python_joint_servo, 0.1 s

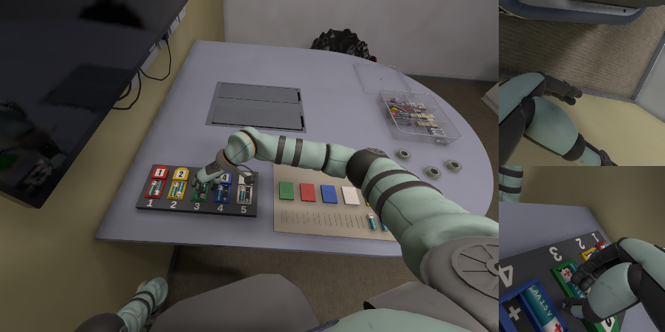R joints 57 39 -59 93 -110 58 125, 457 -11 790, 1 13 -99, 2 99 13, 17, tips 12 23 104, 18 53 104, 4 54 104. L joints 24 1 -1 11 11 -89 1, 108 305 469, -79 60 -5, 8 19 98, 81, tips 13 10 103, 18 -89 104, 3 -90 105. Torso joints 214. Base. Head -17 46. Camera 147 -24 1327, 54 -21 -81, -29 -96 5
right.servo_j([0.988, 0.676, -1.031, 1.631, -1.912, 1.008, 2.187])
right.gripper.move(0.017)
right.move_thumb(0.012, 0.023, 0.104)
right.move_index(0.018, 0.053, 0.104)
right.move_middle(0.004, 0.054, 0.104)
left.servo_j([0.427, 0.015, -0.017, 0.190, 0.187, -1.551, 0.020])
left.gripper.move(0.081)
left.move_thumb(0.013, 0.010, 0.103)
left.move_index(0.018, -0.089, 0.104)
left.move_middle(0.003, -0.090, 0.105)
torso.move(0.214)
base.move(0.000, 0.000, 0.000)
head.move(-0.300, 0.799)

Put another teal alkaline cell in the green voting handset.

right.servo_j([1.000, 0.686, -1.036, 1.643, -1.920, 1.026, 2.202])
right.gripper.move(0.021)
right.move_index(0.019, 0.057, 0.106)
right.move_middle(0.003, 0.057, 0.107)
left.servo_j([0.430, 0.016, -0.016, 0.188, 0.187, -1.551, 0.020])
